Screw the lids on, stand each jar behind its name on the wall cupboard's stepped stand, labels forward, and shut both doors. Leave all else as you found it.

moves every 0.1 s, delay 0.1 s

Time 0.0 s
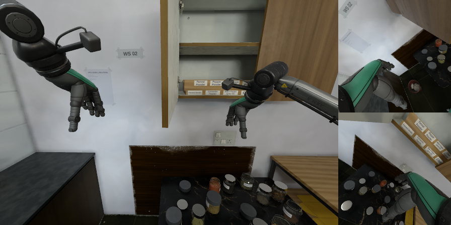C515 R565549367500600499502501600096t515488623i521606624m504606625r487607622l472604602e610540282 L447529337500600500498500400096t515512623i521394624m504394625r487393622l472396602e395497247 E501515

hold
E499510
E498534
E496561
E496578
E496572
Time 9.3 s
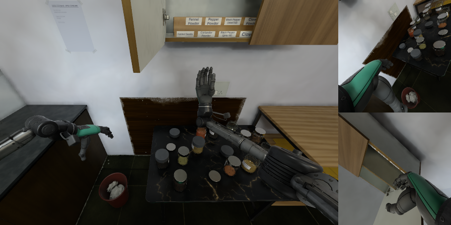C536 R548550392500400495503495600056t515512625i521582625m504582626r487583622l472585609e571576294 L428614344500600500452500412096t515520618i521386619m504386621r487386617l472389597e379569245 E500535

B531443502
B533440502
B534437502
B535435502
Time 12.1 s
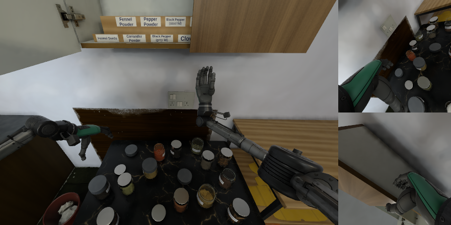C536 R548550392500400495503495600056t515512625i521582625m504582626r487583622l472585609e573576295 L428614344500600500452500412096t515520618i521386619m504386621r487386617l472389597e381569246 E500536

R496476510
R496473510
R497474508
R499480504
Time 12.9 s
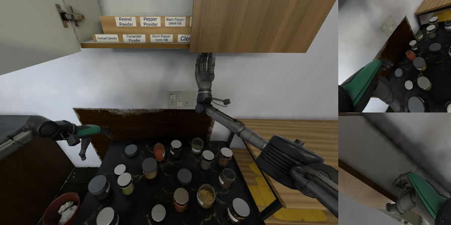C536 R546535397500400495503495600056t515512625i521582625m504582626r487583622l472585609e572570298 L427614344500600500452500412096t515520618i521386619m504386621r487386617l472389597e381569246 E500536

hold
R500499499
R500497499
R500495500
R500494500
R500493500
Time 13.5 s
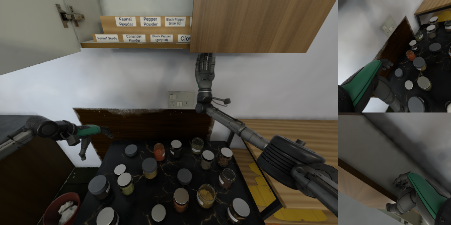C536 R546534397500400495503495600056t515512625i521582625m504582626r487583622l472585609e572570298 L427614344500600500452500412096t515520618i521386619m504386621r487386617l472389597e381569246 E500536

R500494500
R500494500
R501494499
R501493499
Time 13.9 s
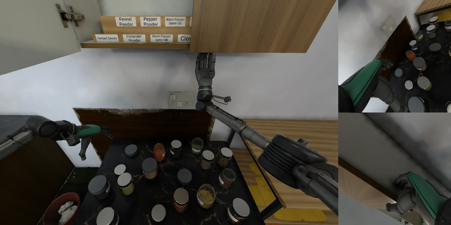C536 R546532397500400495503495600056t515512625i521582625m504582626r487583622l472585609e573569298 L427614344500600500452500412096t515520618i521386619m504386621r487386617l472389597e381569246 E500536

R500500500
R500500499m500501500
hold
hold
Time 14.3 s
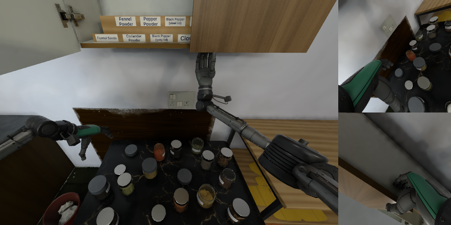C536 R546531397500400495503495600056t515512625i521582625m504582625r487583622l472585609e573569298 L427614344500600500452500412096t515520618i521386619m504386621r487386617l472389597e381569246 E500536

hold
hold
R501499496
R501499492
R501499490
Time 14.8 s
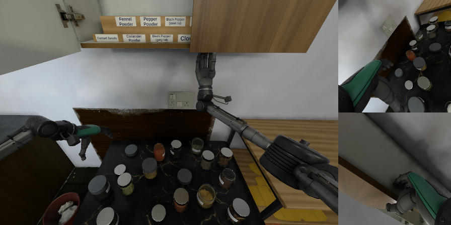C536 R546531397500400495503495600056t515512625i521583625m504582625r487583622l472585609e574570298 L427614344500600500452500412096t515520618i521386619m504386621r487386617l472389597e381569246 E500536

R501499490500499500500
R500499491
R500499492501499500500
R500499492501499500500i500499500
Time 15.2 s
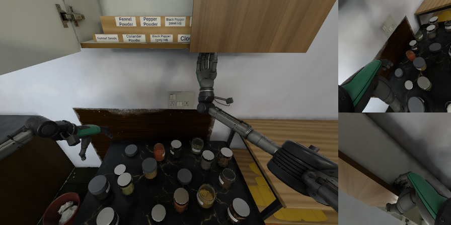C536 R546531393500400496502496600056t515512625i521583625m504582625r487583622l472585609e578572296 L427614344500600500452500412096t515520618i521386619m504386621r487386617l472389597e381569246 E500536

R500499492
R500499491500498500500
R500499489
R501498485501497500500i501498500
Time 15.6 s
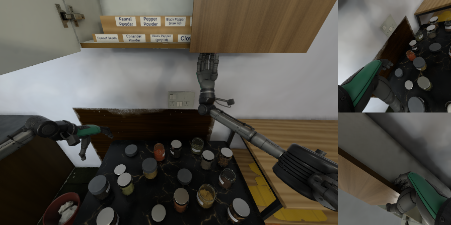C536 R546531389500400495499495600057t515512625i521583625m504584625r487584622l472585609e582573294 L427614344500600500452500412096t515520618i521386619m504386621r487386617l472389597e381569246 E500536

R501498482501497500500m500498500r500499500
R501498483500497500500i500497500
R501498487500497500500
R501499492m500498500
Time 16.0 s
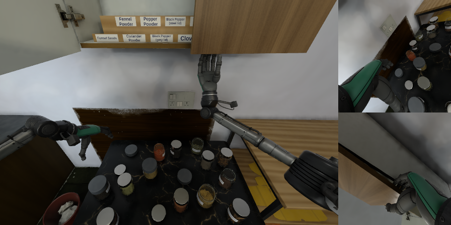C536 R547531383501400496495496600057t515512625i522583625m504583625r487583622l472585609e587575290 L427614344500600500452500412096t515520618i521386619m504386621r487386617l472389597e381569246 E500536

hold
hold
hold
R500499493502502500500t500494500i500504500m500505500r500506500l500506499
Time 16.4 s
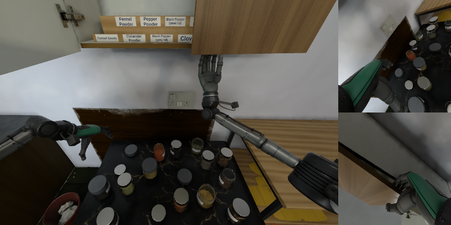C536 R547531382501400495494495600056t515512625i521582625m504582625r488583622l472585609e589575289 L427614344500600500452500412096t515520618i521386619m504386621r487386617l472389597e381569246 E500536

R500499486503503500500t500488500i500512500m500513500r500511500l500509498
R501498475505506500500t500484499i499518499m501519499r500515500l500512496e508503493
R502498466508508499500t500483499i499518498m501523498r500513500l500513494
R504499459510510499500t500487498i500512497m501520497r500513499l500510495
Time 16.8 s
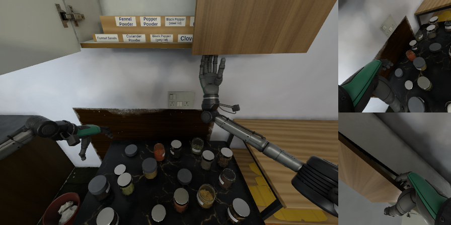C536 R547531375500400491500491600089t515498624i521601624m504600625r487598622l472597606e591576287 L427614344500600500452500412096t515520618i521386619m504386621r487386617l472389597e381569246 E500536

R507502455510511499500i500506498m500508500r500510499
R513503451510514498500i501501499m499497501r500505500
R519504450510516496500i501496502m499493502r500500501e524503478
R526504451508519496500i501492503m500495501r500498500e529498474
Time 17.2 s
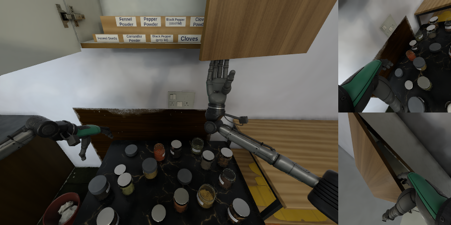C536 R551532356494403478517477596096t515488623i520612621m504610625r487609621l472604602e597580280 L428614344500600500452500412096t515520618i521386619m504386621r487386617l472389597e381569246 E500536

R533504453505521496500i501491503
R539502456502523497500i501491503m500499500
R544500460499524497500i501491503
R548499467498526498500i501493502
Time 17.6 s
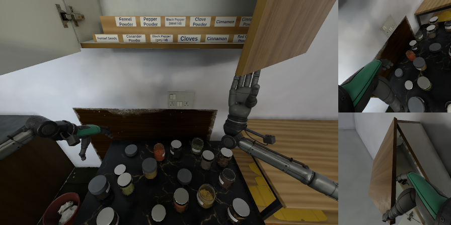C536 R564533337481404477543471586096t515487623i520602625m504607625r487607621l472604602e610578267 L427614344500600500452500412096t515520618i521386619m504386621r487386617l472389597e381569246 E500536

R552499473498528498500i501494501
R555500481498528497500i501497501e524472473
R556500488498528497500e520471478
R555500494498527498500e514476484
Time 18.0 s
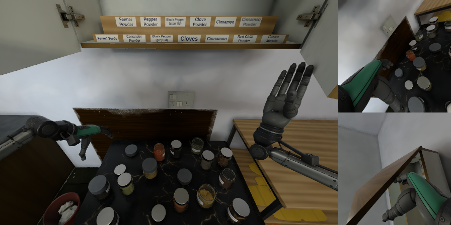C536 R585533328470405491571471564096t515487623i521594627m504607625r487607621l472604602e622568253 L427614344500600500452500412096t515520618i521386619m504386621r487386617l472389597e381569246 E500536

R552500496499525499500
R546500495499522498500i500502499
R540500494499519498500i500506499
R535500495499516499500i500510498
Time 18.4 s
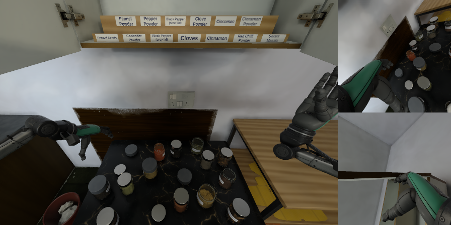C536 R605533326466406505588470537096t515487623i521595627m504606625r487607621l472604602e627559247 L427614344500600500452500412096t515520618i521386619m504386621r487386617l472389597e381569246 E500536

R530500497499514500500i500508498
R525500499499512499500i500505498
R522500500499510499500
R519500501500508499500
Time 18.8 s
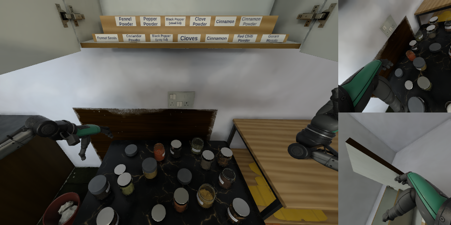C536 R617533325465407513593468520096t515487623i521603625m504606625r487607621l472604602e628554244 L427614344500600500452500412096t515520618i521386619m504386621r487386617l472389597e381569246 E500536

R516500501500507500500
R512500501500505500500
R508500501500503500500
R504500500
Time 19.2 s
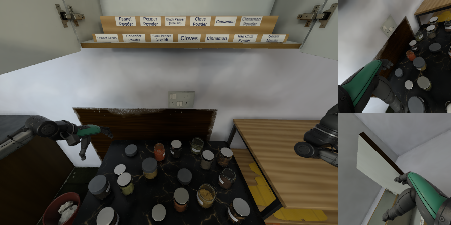C536 R623533325466407516594467511096t515487623i521602626m504606625r487607621l472604602e629554244 L427614344500600500452500412096t515520618i521386619m504386621r487386617l472389597e381569246 E500536

R501499500
hold
hold
R500500500
hold
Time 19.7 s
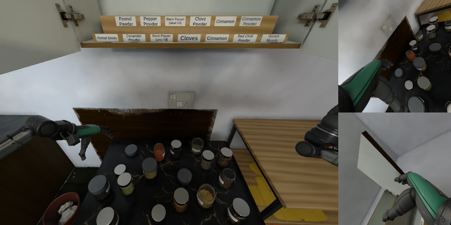C536 R624533325466407516594468511096t515487623i521602626m504606625r487607621l472604602e629554244 L427614344500600500452500412096t515520618i521386619m504386621r487386617l472389597e381569246 E500536

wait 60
R499506500499501500500 L505504500t500499501i500501501m500502501r500500501l500503502
R498513500499500500500 L512510499t500497503i500504503m500505503r500503503l500505504
R496525501497498498500 L522518499500499500500r500504503
R494536503494496496500 L530525499500498500500t500495503i500505503m500504503r500505503
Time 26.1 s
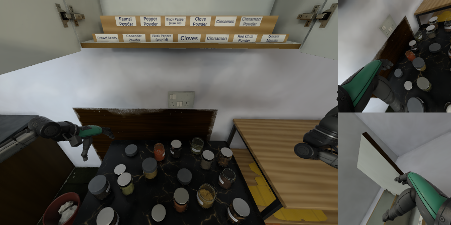C536 R623536325466407517594468511096t515487623i521602625m504606625r487607621l472604602e628555244 L430615344500600500452500412096t515519619i521387621m504388622r487386618l472391599e382570247 E500536

R494546505489494493500 L538533499500498500500t500491502i500506502m500503500
R494551506485491489500 L543537499500498500500t500497501i500502501m500501501
R494550507480487486500 L547539499501498500500r500501500
R495547508477485484500 L548539498501497500500
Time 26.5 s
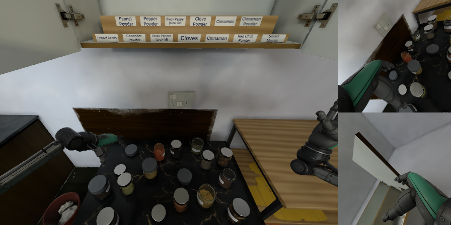C536 R620554327455414526589461524096t515487623i521603625m504606625r487607621l472604602e627560244 L444628343500600499454500411096t515511623i521394624m504392624r488391621l472394601e389581250 E500536

R496543507475484482500 L548539497500497500500
R496540507474484481500 L546537497500497500500
R496537507474484482500 L542533497501497500500
R496536506474484482500 L536528497
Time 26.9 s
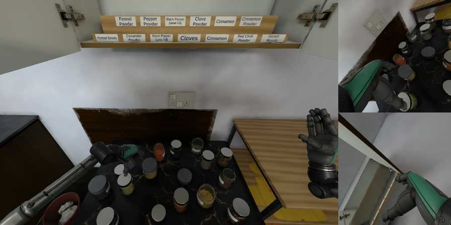C536 R617573331430440538569456557096t515487623i521603625m504606625r487607621l472604602e628558242 L464644342500600500458500409096t515513622i521392623m504392625r488391621l472394601e402594253 E500536

R496535506474485482500 L526521498500498500500
R495534506474486482500 L517513498
R494534506474486482500 L508506499
R493534505474486482500
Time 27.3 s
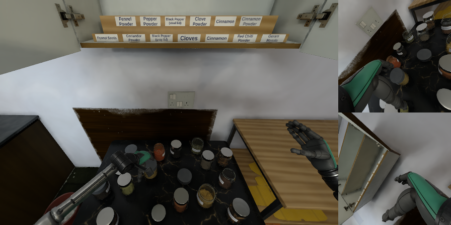C536 R615587333412470537546466582096t515487623i521603625m504606625r487607621l472604602e629554241 L475653341500600500460500408096t515514622i521392623m504392625r488391621l472394601e411601254 E500536

R494531505476488483500
R495527504479491485500
R496520503485494488500
R497513502490496492500
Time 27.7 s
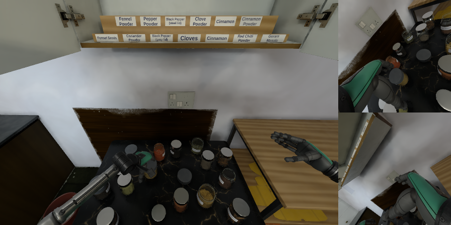C536 R611604335403506523522493597096t515487623i521603625m504606625r487607621l472604602e629552241 L477654341500600500461500408096t515514622i521392623m504392625r488391621l472394601e412601254 E500536

R499506501495498496500
L500500500
hold
hold
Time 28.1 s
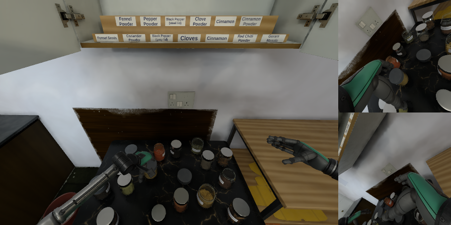C536 R611608336403515518518501598096t515487623i521603625m504606625r487607621l472604602e629552242 L477654341500600500461500408096t515514622i521392623m504392625r488391621l472394601e412601254 E500536

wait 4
B500499498
B499493489
B496484474
R502501499 B494475457
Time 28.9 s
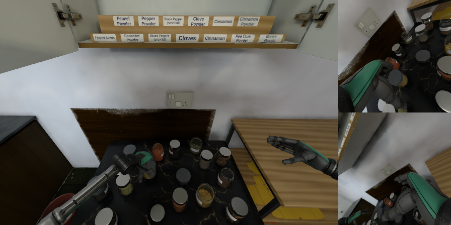C536 R611607335403515518518500598096t515487623i521603625m504606625r487607621l472604602e630552243 L477654341501600500460500408096t515514622i521392623m504392625r488391621l472394601e413601253 E500536

B491467443
B490461433
B489458429
B489458429
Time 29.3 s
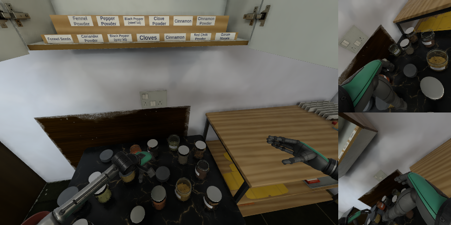C536 R611608335403515518518500598096t515487623i521604625m504606625r487607621l472604602e626552245 L477654341500600500460500408096t515514622i521392623m504392625r488391621l472394601e409601251 E500536

B489461433
B491466441
B493474454
L497500500500500500500 B496483470
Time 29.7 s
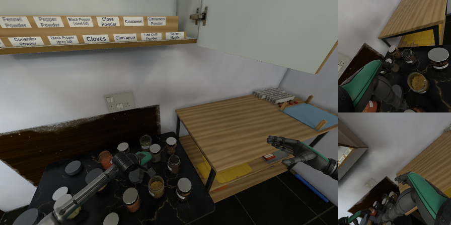C536 R610608335403515518518500598096t515487623i521604625m504606625r487607621l472604602e627552244 L476653341500600500460500408096t515514622i521392623m504392625r488391621l472394601e409601253 E500536

B498493487
L496501501
hold
hold
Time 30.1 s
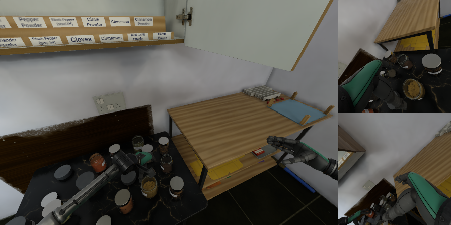C536 R611608335403515518518500598096t515487623i521604625m504606625r487607621l472604602e629552242 L477654341500600500460500408096t515514622i521392623m504392625r488391621l472394601e412601254 E500536

hold
hold
hold
hold
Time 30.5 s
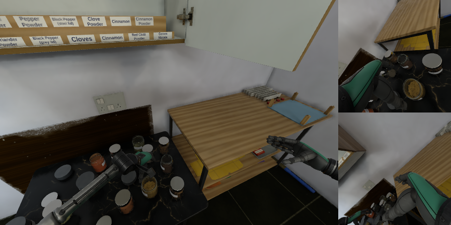C536 R610608335403515518518500598096t515487623i521604625m504606625r487607621l472604602e629552242 L476654341500600500460500408096t515514622i521392623m504392625r488391621l472394601e412601254 E500536

hold
hold
hold
hold
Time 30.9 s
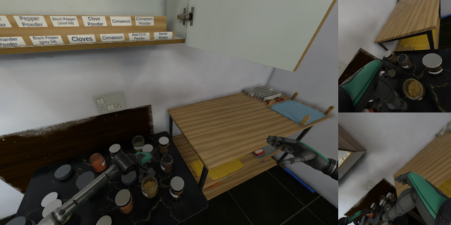C536 R611608335403515518518500598096t515487623i521604625m504606625r487607621l472604602e630552242 L477654341500600500460500408096t515514622i521392623m504392625r488391621l472394601e412601254 E500536

R501503500e500503500 L500503500e501504499
R500510500e500511500 L500510500e503513497
R499519500e500520500 L500520499e505523496
R499526500e500525500 L500526499e505528496
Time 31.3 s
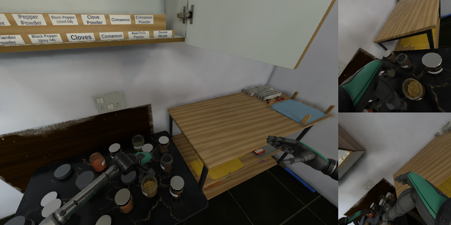C536 R611609335403515518518500598096t515487623i521604625m504606625r487607621l472604602e629551242 L477654341500600500460500408096t515514622i521392623m504392625r488391621l472394601e413600253 E500536

R500527500e500527501 L500527500e505528497
R500524500e500523501 L500523501500500500500e503526498
R500521500e501521501 L500521500e502525499
R500519501e501519501 L500520499e502525498
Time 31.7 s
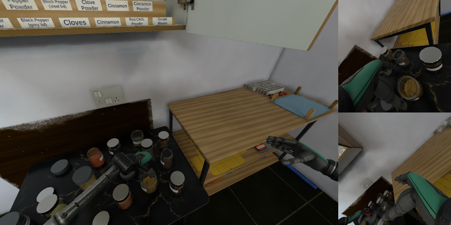C537 R610610333403515518518500598096t515487623i521604625m504606625r487607621l472604602e629552240 L477655339500600500460500408096t515514622i521392623m504392625r488391621l472394601e415602250 E500536

R500517500e501517500 L500517500e502525498
R500510500e502510499 L500509501e502521499
R500502500 Le501511499
hold
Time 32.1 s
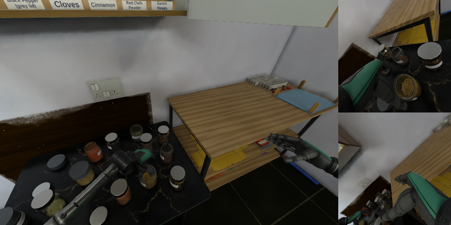C538 R611607331403515518518500598096t515487623i521604625m504606625r487607621l472604602e630550238 L477652337500600500461500408096t515514622i521392623m504392625r488391621l472394601e415603247 E500536

hold
hold
hold
hold
hold
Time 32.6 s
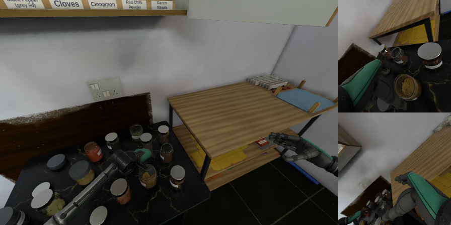C538 R611606331403515518518500598096t515487623i521604625m504606625r487607621l472604602e630550238 L477652337500600500461500408096t515514622i521392623m504392625r488391621l472394601e416604247 E500536

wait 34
L500505500
L499511500
L499520500
L499526500
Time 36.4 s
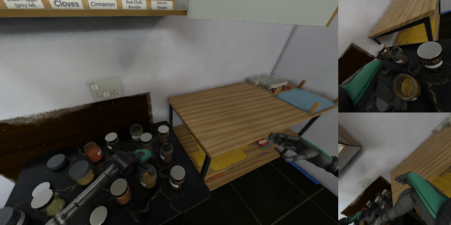C538 R611607331403515518518500598096t515487623i521604625m504606625r487607621l472604602e630550238 L477655337500600500461500408096t515514622i521392623m504392625r488391621l472394601e416604247 E500536

L500527500
L500524500
L500517500
L499510500
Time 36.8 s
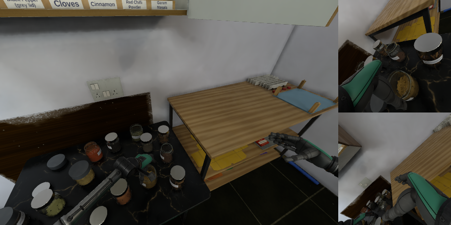C538 R611607331403515518518500598096t515487623i521604625m504606625r487607621l472604602e630550238 L477665337500600500460500408096t515514622i521392623m504392625r488391621l472394601e418605246 E500536

hold
hold
hold
hold
hold
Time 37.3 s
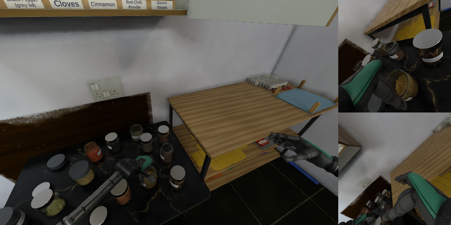C538 R611607331403515518518500598096t515487623i521604625m504606625r487607621l472604602e630550238 L476667337500600500460500408096t515514622i521392623m504392625r488391621l472394601e419605246 E500536

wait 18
Lt500499501i500504502m500504501r500502501l500503502
Lt500493502i500509502m500509500r500507501l500507504
Lt500489502i500512501m500513500r500511501l501510505
Lt500490501i500510500m500512500r500512500l501508504
Lt500489500i500511500m500512500r500512500l500503501
Lt500497500i500511500m500512500r500512500l500502501
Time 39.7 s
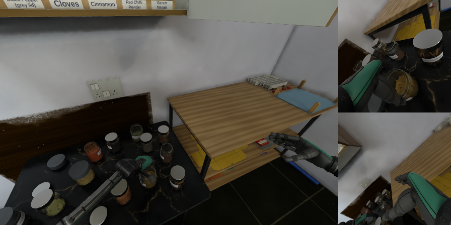C538 R611607331403515518518500598096t515487623i521604625m504606625r487607621l472604602e630550238 L476667337500600500460500408083t515504624i521406625m504405625r488403622l472403606e419605246 E500536

Lt500489502i500504501m499500500r500505500l500506502
Lt501470501i500512501m500503500
Lt502451495i500520500m500507500
Lt503452493i499524499m501511499
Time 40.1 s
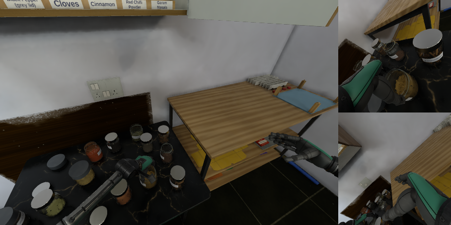C538 R611607331403515518518500598096t515487623i521604625m504606625r487607621l472604602e630550238 L476667337500600500460500408076t515500625i521409626m504409625r488412622l473410609e419605246 E500536

Li499527498m500514498
Lt504456493i499528498m500515498
hold
L500500499
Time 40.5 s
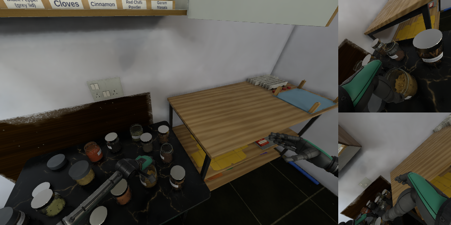C538 R611607331403515518518500598096t515487623i521604625m504606625r487607621l472604602e630550238 L476667337500600500460500408074t515497625i521407626m504407625r488412622l472410609e419605246 E500536

hold
hold
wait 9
R493502500t500498499i500504498m500502499r500502499l500502499 L500495500
R484506501501500501500t500493496i500509495m500508496r500508496l500507495 L500487500
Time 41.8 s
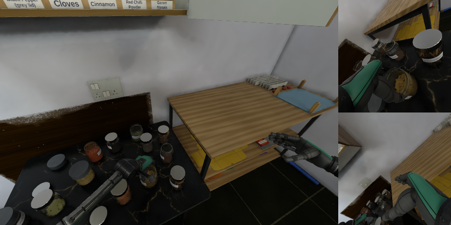C538 R611607331403515518518500598096t515487623i521604625m504606625r487607621l472604602e630550238 L476667337500600500460500408074t515497625i521407626m504407625r488412622l472410609e419605246 E500536

R470510503502501502500t500492496i500509495 L500474501501500500500
R459514504502502503500t500495497i500508495m500505497l500504497 L501464500
R448517505503503504500l499503498 L501453500
R440519505503503504500i500504497 L503447500
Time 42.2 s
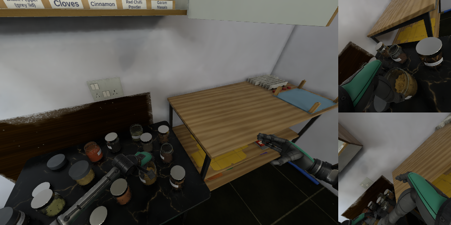C538 R597611333403511520520499598096t515480619i521610623m504614621r487615617l472610599e629552238 L476657337500600500461500408074t515497625i521407626m504407625r488412622l472410609e417604246 E500536

R436519504503504504500i500504497 L507444502t502457493
R435518503502504503500i500504497 L514444503
R435518501501505503500i500504497 L524445505
R435516500501505503500i500504497 L532448507
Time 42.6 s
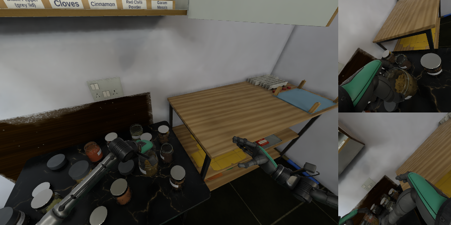C538 R574618335403506525525496597096t515480619i521610623m504614621r487615617l471612597e626564238 L479637338500600500461500408074t515497625i521407626m504407625r488412622l472410609e416603251 E500536

R435515499501506503500i500504497 L537456507
R434513498500506502500i500504497 L536465507
R434512496499506502500i501504497 L528477505
R435511495499506501500i501504497 L518485504
